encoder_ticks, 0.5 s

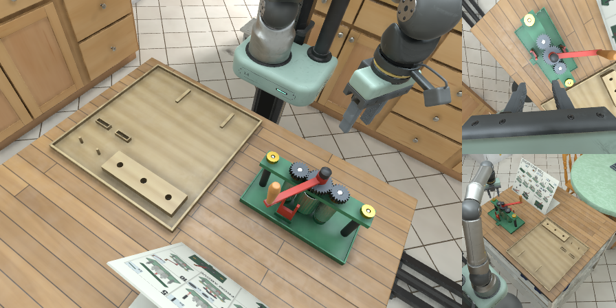R joints -41 22 0 80 0 78 -18, 439 357 305, 0 0 -100, 87 -50 0, 45. Torso joints 536. Base. Camera 924 331 718, -54 -25 -81, -54 84 10
1576,2294,2053,2961,2046,2936,1841,45,536,0,0,2048

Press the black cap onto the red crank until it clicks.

done
